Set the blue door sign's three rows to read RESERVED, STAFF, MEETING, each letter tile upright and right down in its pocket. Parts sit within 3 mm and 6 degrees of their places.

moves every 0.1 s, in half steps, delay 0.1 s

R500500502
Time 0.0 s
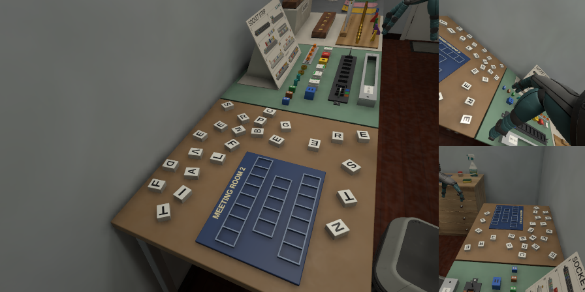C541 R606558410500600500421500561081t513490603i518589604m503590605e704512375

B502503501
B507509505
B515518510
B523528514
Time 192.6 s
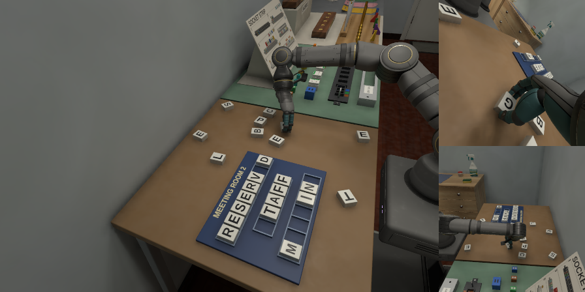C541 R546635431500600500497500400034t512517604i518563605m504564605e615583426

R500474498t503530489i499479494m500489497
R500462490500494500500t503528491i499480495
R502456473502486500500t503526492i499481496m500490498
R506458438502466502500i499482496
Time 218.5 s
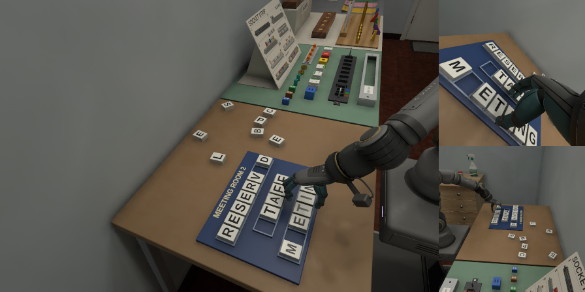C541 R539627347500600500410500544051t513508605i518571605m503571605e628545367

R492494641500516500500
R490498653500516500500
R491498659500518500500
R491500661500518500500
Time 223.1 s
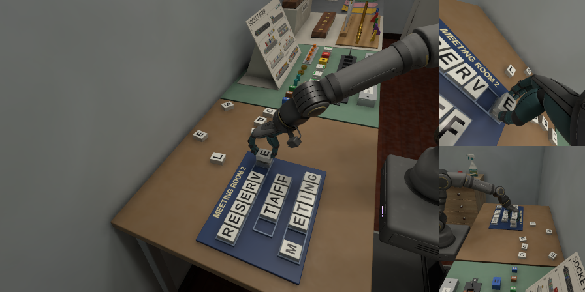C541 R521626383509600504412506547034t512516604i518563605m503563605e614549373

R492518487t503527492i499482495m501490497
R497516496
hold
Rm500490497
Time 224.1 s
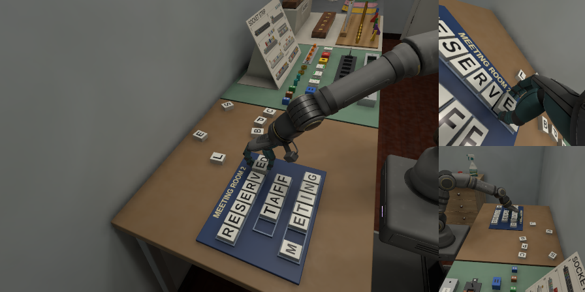C541 R518630379510599505410507543034t513516604i517563605m503563605e611551372

hold
hold
R500506502
R500512502
R496514501
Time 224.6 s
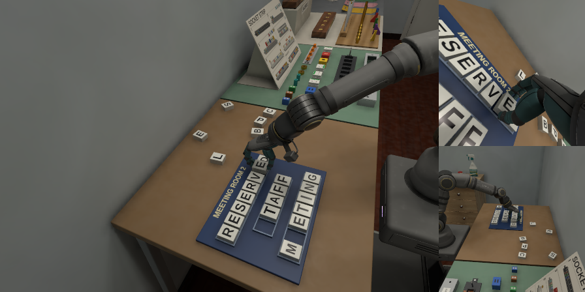C541 R518631379510599505410507543034t513516604i517563605m503563605e611551372

R494508499498502502500
R496504499495502507500
R502504502492500513500
R505508503492500515500
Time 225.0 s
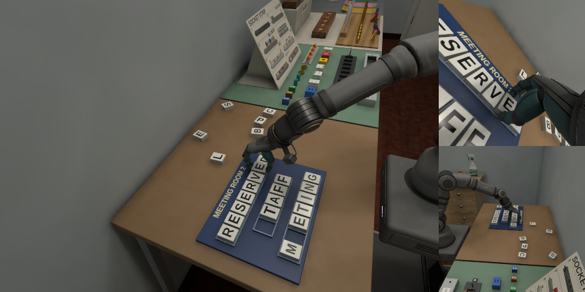C541 R518632379508600504410505544034t512516604i517562605m503563605e610551372

R505512505494500513500
R505516503495500509500
R505514503
R502510502
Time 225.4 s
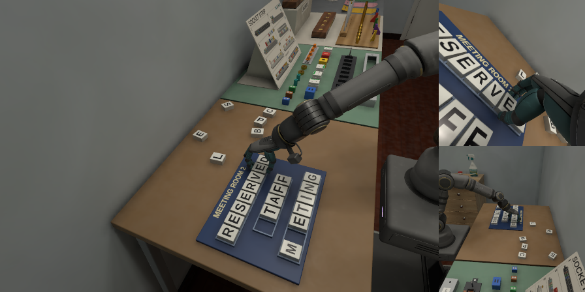C541 R518634379500600500410500543034t513516604i517562605m503563605e612550372

R502508502t501521495i500486497m500493499
Rt500507499i500495500m500498500
R502506502t500499500i500501500m500501500
R500502502t500499500i500501500m500501500
R500500502t500498500i500501500m500502500
Rt500498500i500502500m500503500
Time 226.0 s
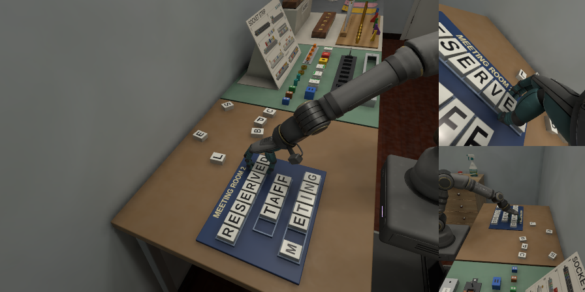C541 R518634379499600500410499543037t513514605i518564605m503564605e612550372

Rt500494500i500505500m500505500
R500498500t500496500m500503500
Rt500498500i500502500m500501500
hold
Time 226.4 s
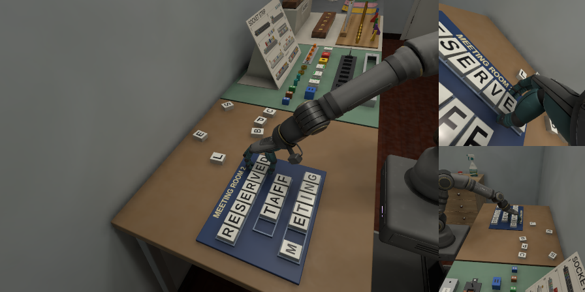C541 R518634379500600500410500543046t512510605i518568605m503568605e612550372

R500496502t500501500i500499500
R500486502
R501474504
R500462512498502500500t500505500i500497500m500499500
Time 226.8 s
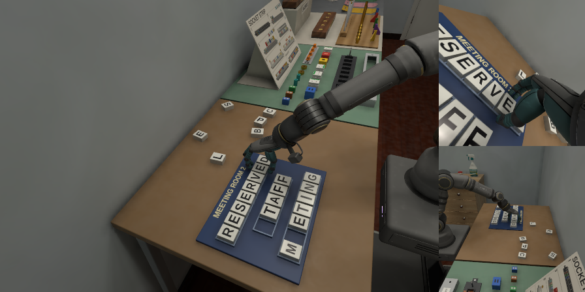C541 R518632379499600500410500543045t512510605i518568605m503568605e613550372

R495458529496506501500t500501500i500499500m501500500
R486468567492514503500t500505500i500497500m500498500
R480482604489522506500t500499500i500501500m500499500
R475494634485528510500i500501500
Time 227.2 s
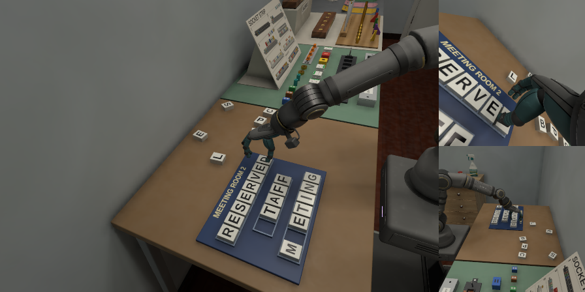C541 R517626386498600497412500548040t513513605i518566605m504567605e615549374

R471498646484530513500i500501500
R472500652484530513500
R470500655484530513500
R472500652486530514500
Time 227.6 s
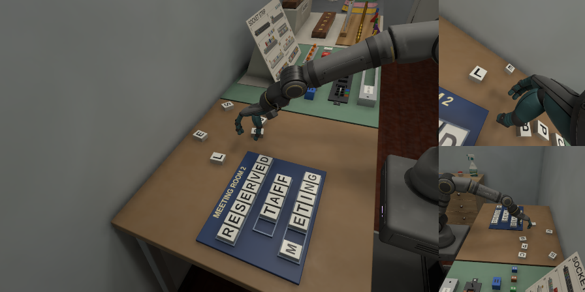C541 R511626412490599488422500563042t512512605i518567605m503567605e610552381

R471500650486532514500
R473500650488532516500
R471502650486532516500e469562574
R473508648489530518500
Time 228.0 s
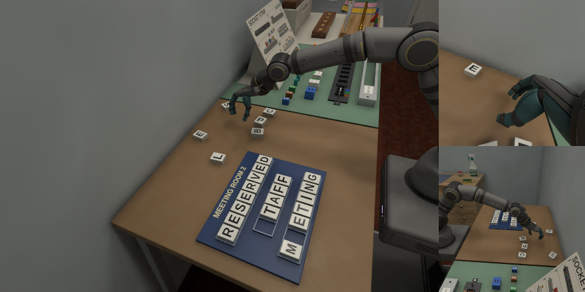C541 R506626438479596482436500577042t512512605i518567605m503567605e603559393

R473514646489530518500
R478520627492526515500
R480520604494522513500
R487516569497514509500
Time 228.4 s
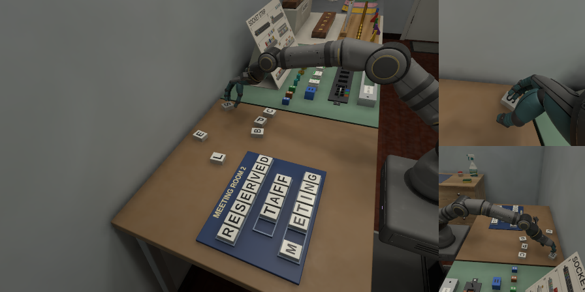C541 R501628463467592480450500587042t512512605i518567605m503567605e597574406

R492508540499508506500
hold
R499500504500502502500
hold
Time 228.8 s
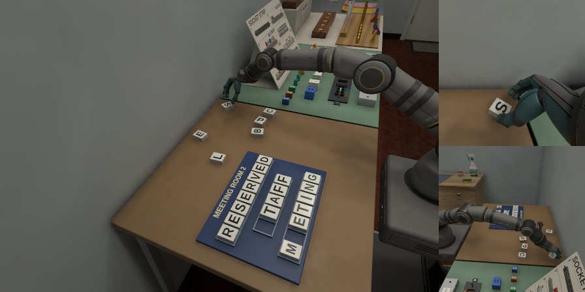C541 R500630470463591481454500589042t512512605i518567605m503567605e594583410

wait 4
R500498500
hold
hold
hold
R495514497
R489526494
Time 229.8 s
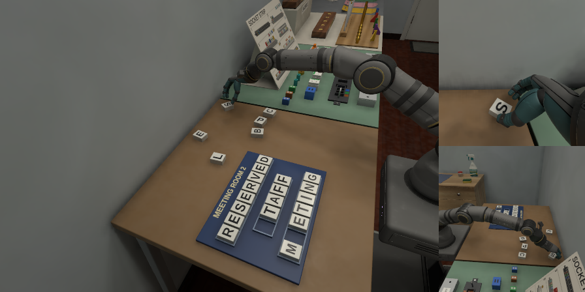C541 R499630470462591481455500589042t512512605i518567605m503567605e594583410

R489534494
R491530495t500503500i500497500m500498500
R496520499t500509500i500492500m500492500
Rt500506500i500493500m500494500
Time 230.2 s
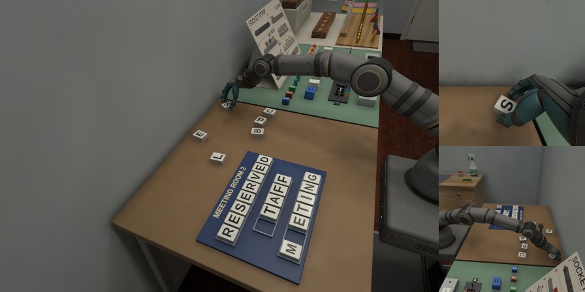C541 R498635469462591481455500589042t512512605i518566605m503566605e593585410

R500504500t501510498i500494499m500497499
Rt500501500i500498500m500499500
Rt500499500i500499500m500496500
Rt501509499i500493499m500497500
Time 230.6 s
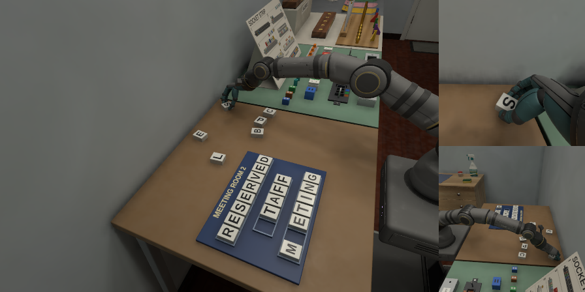C541 R497636469462591481455500589030t513518604i518561605m503561605e592585410

Rt502524493i499484496m500494498
Rt504536485i499478492m500491496
Rm500490496
R500496500t504534485i500476491m501488496
R500486500m501488496
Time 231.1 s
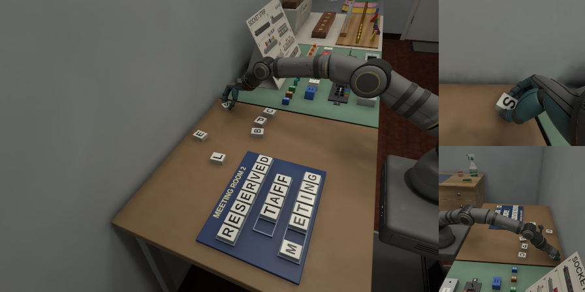C541 R497636469462591481455500589026t513521604i517559605m503560605e592585410

R500472500t503532486
R503460491500494500500t503529488i498479493m500489497
R504456477500484500500t503527490i497481494m500490497
R507460444500464500500t504525491i497482494
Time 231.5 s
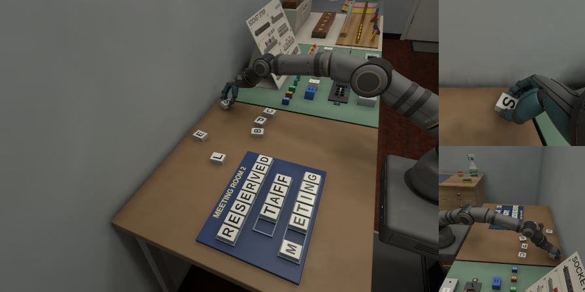C541 R497633468463591481454500589026t512521604i520559605m504560605e593584410

R510468411500446500500t503524492i498483495m500491497
R512480387500430500500t503523492
R514490372500422500500i500484495m500492497
R513506368500418500500t502522493m500492498
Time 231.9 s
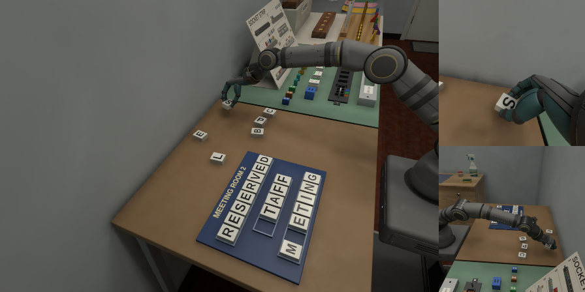C541 R499627455469591472431499573026t513520604i517559605m504560605e600575410

R514516370498418500500
R512522387498428500500
R510522407498440500500
R506516436498460500500
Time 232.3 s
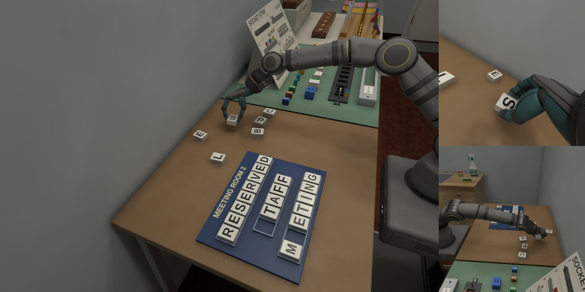C541 R502629432486591461405499532026t513520604i517559605m504559605e605574414

R504512463498476498500
R501514484t503524492m500492497
R501522496500496500500
R500526500
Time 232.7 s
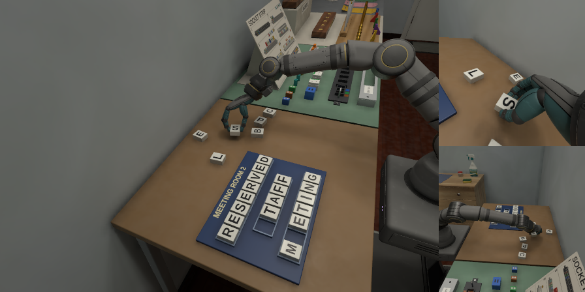C541 R503632423494591458401500514026t513520604i517559605m504559605e604576415

R500522502
R500516500t502525491i500483495
R500510500t501519494i500487496m500494498
Rt500507498i500496499m500498499
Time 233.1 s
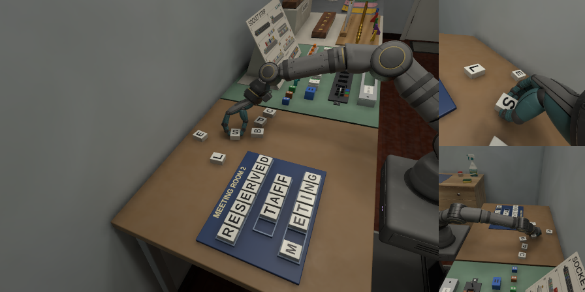C541 R503636423494591458401500513026t513520604i518559605m504559605e604578416

Rt500499500i499501500m500501500
Rt500499500i499502500
Rt500499500i500502500m500502500
Rt500498500i500502500m500502500
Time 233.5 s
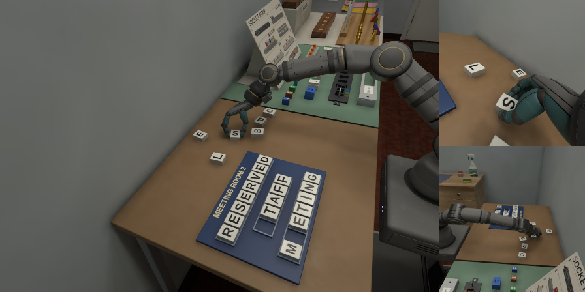C541 R503636423494591458401500513030t513518604i517561605m503561605e604578416

Rt500495500i500504500m500505500
Rt500496500m500503500
Rt500498500i500501500m500501500
hold
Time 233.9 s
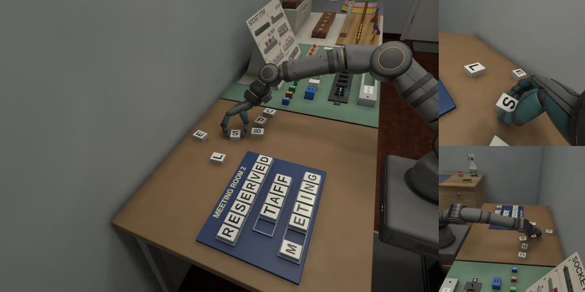C541 R503636423494591458401500513037t513514604i517564605m503564605e604578416

hold
Rt500501500
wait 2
R500486500t500497500i500503500m500503500
R500472500500502500500t500497500
R502460500502506500500t500493500i500507500m500507500
R502458500504516499500
R502470498510536496500
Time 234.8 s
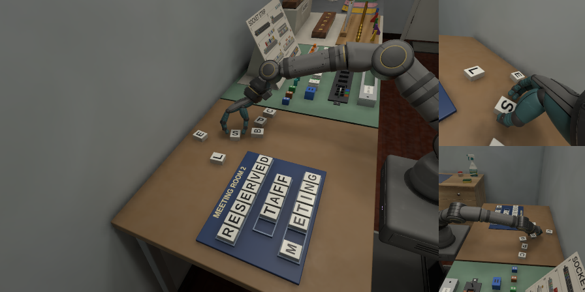C541 R503633423493591459401500515043t513511604i517567605m503567605e604576415

R501484496515558494500
R503496495521576491500
R503498495520584489500
R501496496520586487500
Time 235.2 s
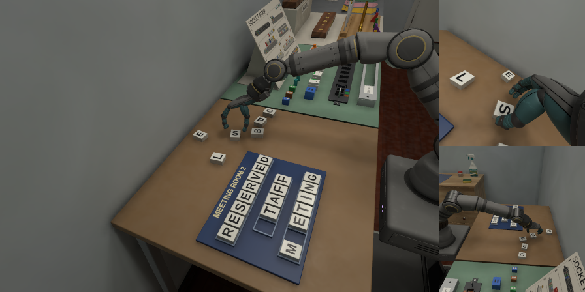C541 R503630423486594469410501543051t513508604i517571605m503571605e605564404

R500494498518588485500e453488382
R498492498517588481500
R498494500515590479500
R498496500512588476500
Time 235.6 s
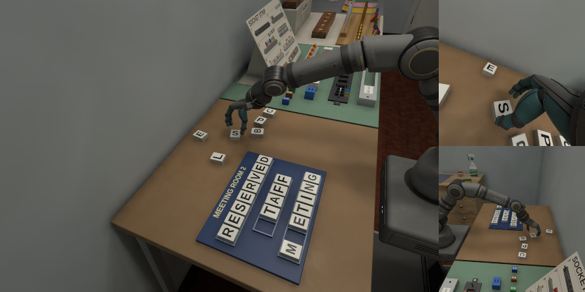C541 R503629423484598488444501583051t513507604i517571605m503571605e598560383

R496500501510586476500
R498504498506576477500
R497508496503562481500
R500506498500540488500
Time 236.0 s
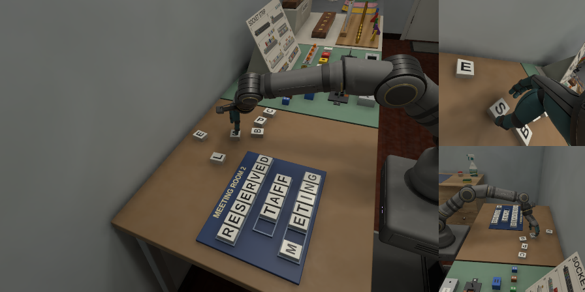C541 R503629423494600500494500600051t513507604i517571605m503571605e585573376

R502506500499524492500
hold
hold
hold
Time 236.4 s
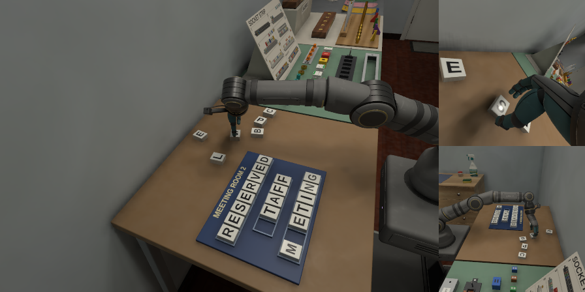C541 R503630423500600500514500599051t513507604i517571605m503571605e578586379

hold
hold
hold
R500498502
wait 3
R506492499
R513484494
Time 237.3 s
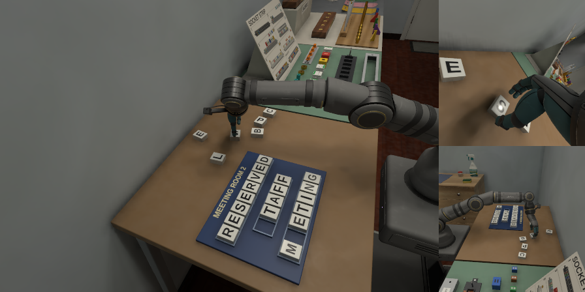C541 R503630423501600500514500599051t513507604i517571605m503571605e578586379

R525474482
R538472472
R545476466
R544484469500500500500
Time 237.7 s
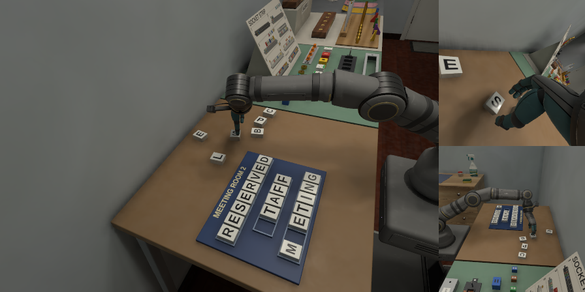C541 R506626420500600500514500599051t513507604i517571605m503571605e582578376

R531492479
R518496487
hold
hold
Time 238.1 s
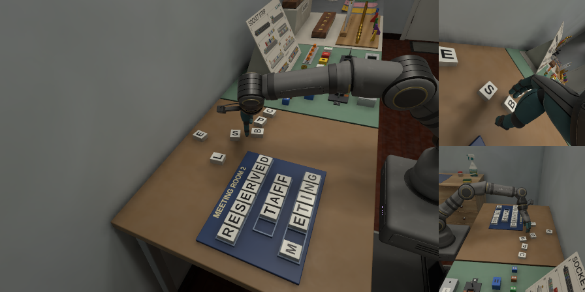C541 R512624416500600500513500599051t513507604i517571605m503571605e588569372

hold
R497502505
R490506512
R475514522
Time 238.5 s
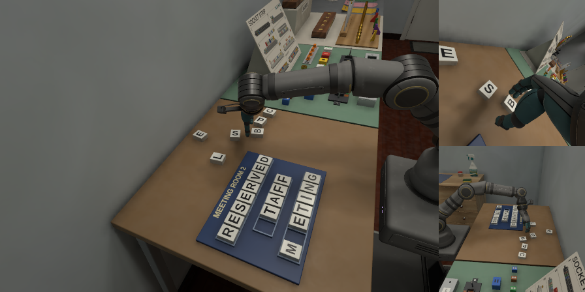C541 R512624416500600500514500599051t513507604i517571605m503571605e588569372

R463520532
R455524536
R459522533
R471516523
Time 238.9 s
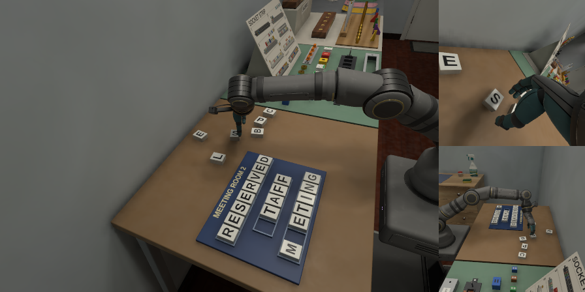C541 R506628421501600500514500599051t513507604i517571605m503571605e582577375

R484510515
hold
hold
hold
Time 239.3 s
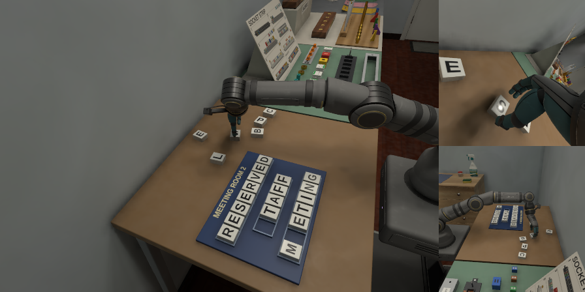C541 R503630423501600500514500599051t513507604i517571605m503571605e578586379

R500510502
R500522502
R500528502
R500526502t500504500i500497500m500497500
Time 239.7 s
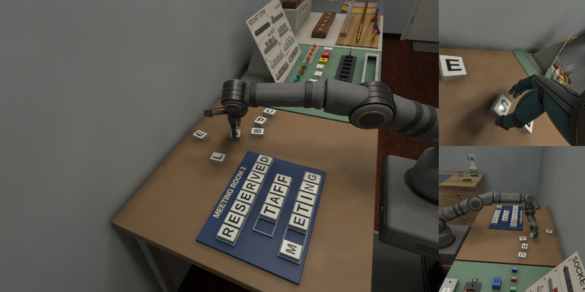C541 R503632423501600500514500599051t513507604i517571605m503571605e578586379

R500516502t500509500i500492500m500492500
R500510502t500512500i500488500m500488500
R500502500t500505500i500497500m500499500
Rt501516497i500491498m500497499
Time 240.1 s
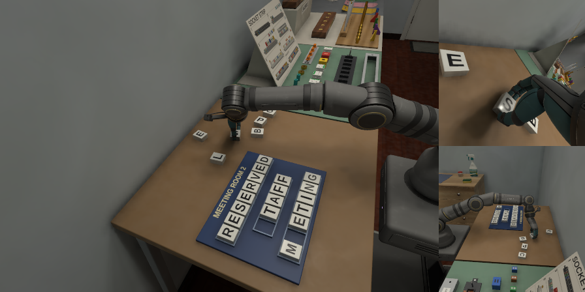C541 R503635423500600500514500599037t513514605i517563606m503564605e578586378

Rt503529491i500484495m500493497
Rt504534487i500478493m500488496
Rt503532488
Rt503534487i499476493m501486496
hold
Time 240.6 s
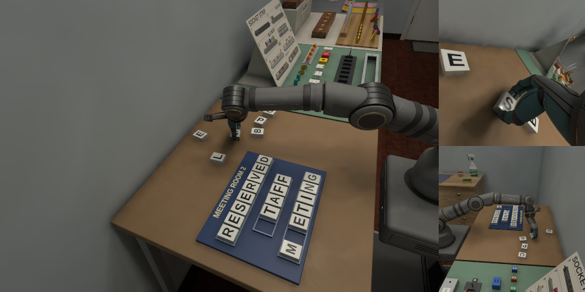C541 R503635423500600500514500599034t513518604i518564605m503564605e578586378

R500496502t503532488m500487497
R500486502t503532488i499478494m500488497
R502474500500498500500t503530489i499479494m500489497
R503462491500496500500t503528490i499480495
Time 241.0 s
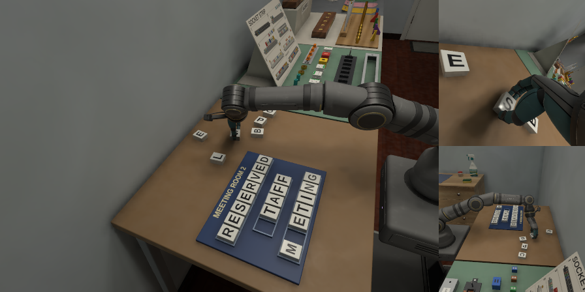C541 R503635423500600500514500599034t512517604i518563605m503564605e578587378

R506456475500490500500t503527491i499481495m500490497
R511456440500476498500i500482496
R515462402497460496500t503526492m500490498
R520472373497450496500
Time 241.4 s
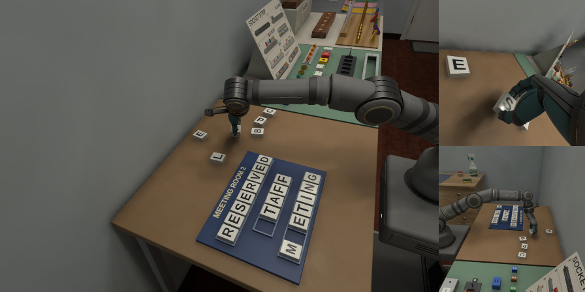C541 R503628419501600500507500600034t513517604i517563605m503564605e581580375

R522484361497444494500
R522492357497444494500
R521498355497442494500t502525493i499483496
R522500357497444494500m500491497
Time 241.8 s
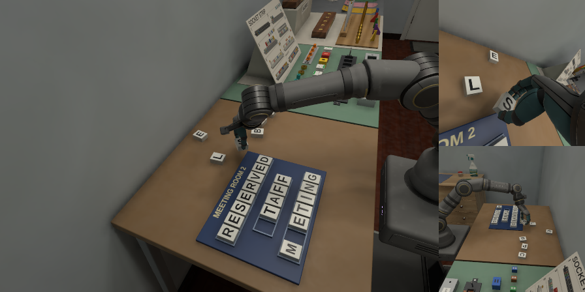C541 R507624395504600500475501597034t513517604i518563605m503564605e592564365

R522500357497442494500
R522498357499444494500
R522498357499442494500
R522498357499444494500t502526492i499483496m501491498
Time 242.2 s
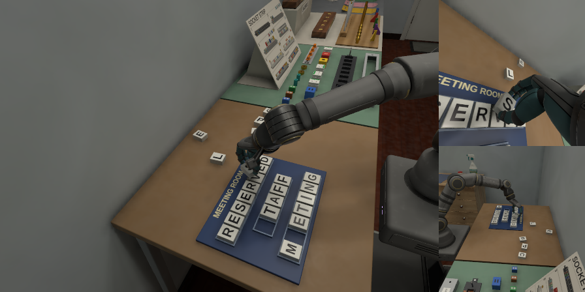C541 R511624369507600501443503582034t513516604i518563605m503563605e601558360

R521500363499444494500
R519508379501452494500
R517518400501460496500t502528491i500482495m500490497
R510524434499474496500
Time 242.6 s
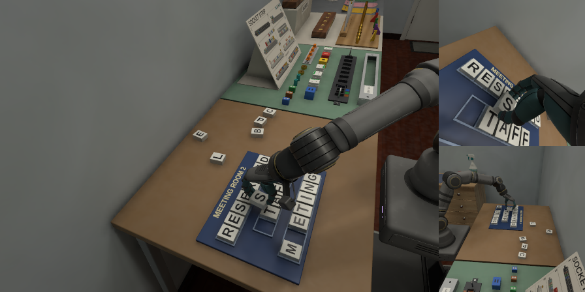C541 R514625344510599504419506558034t513516604i517563605m504564605e604556356

R506524463500484498500
R502518488
R502514498
hold
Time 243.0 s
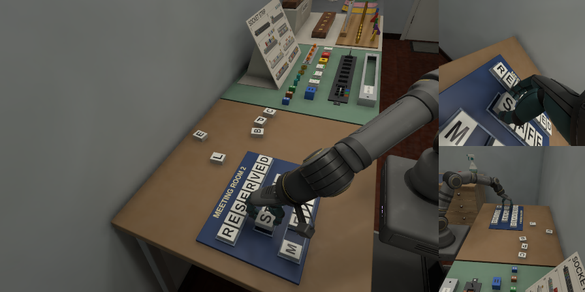C541 R516629335511599506412507547034t513516604i518563605m503563605e604557354

hold
hold
R498506502502498500500
R498512502504494497500
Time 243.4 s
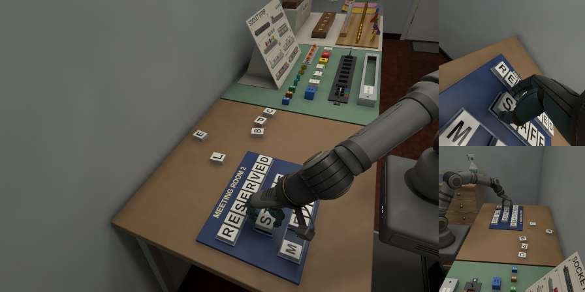C541 R516630335511599506412507547034t513516604i518563605m503563605e604557353

R494514501
R492508501500498500500
R496504501497500507500
R500504502494500515500
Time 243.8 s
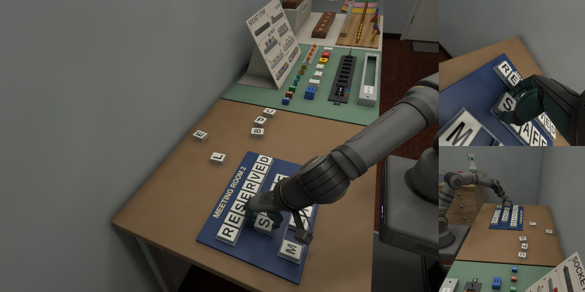C541 R515632335511599508411507545034t512516604i518563605m503563605e602558353

R505508505493500517500
R505512505492500515500
R505512505
R503512504
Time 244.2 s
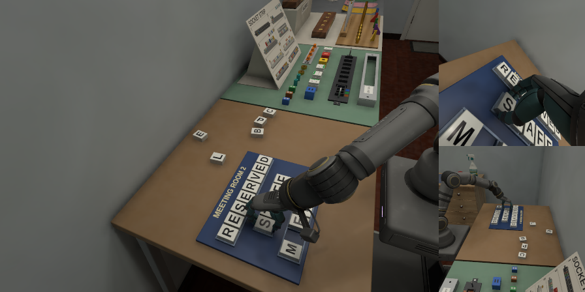C541 R516633335502600504411500545034t512516604i518562605m503563605e605556353

R501510504
Rt502522494i500487497m500493498
R500508502t501508499i500495500m500498500
R500506502t500499500i500501500m500501500
R500502502t500499500i500501500m500501500
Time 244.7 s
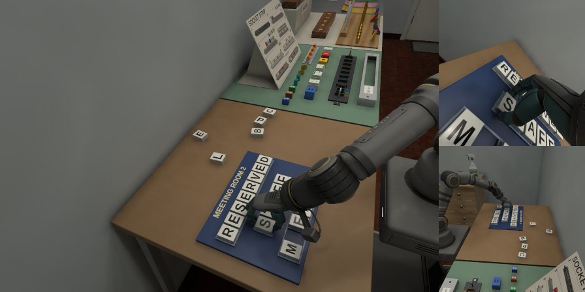C541 R516634335501600503411500545035t512515604i518563605m503564605e606556354

R500500502t500498500i500502500m500502500
R500496502t500498500i500502500m500502500
Rt500495500i500505500m500505500
Rm500503500
Rt501498500i500502500m500501500
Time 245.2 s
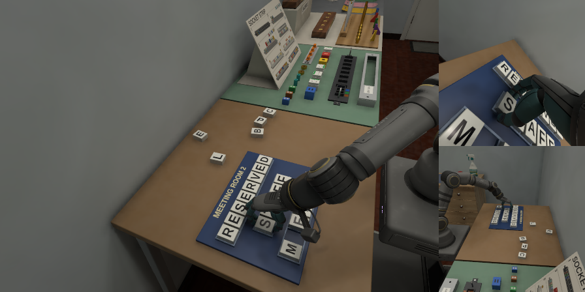C541 R516634335502600503411500545042t512512604i518566605m503567605e606556354

hold
R500496502
R500488502t500501500
R500478502
R500472502
